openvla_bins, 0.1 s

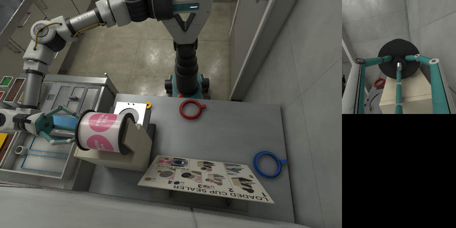R -285 51 603, 99 9 -13, -5 96 29, 45, tips 0 -31 198, 26 14 198, -24 13 198. Base. Camera 887, -9 -41 -91

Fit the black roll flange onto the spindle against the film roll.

125 128 128 128 128 128 67 128 128 128 128 128 128 128 128 128 128 128 128
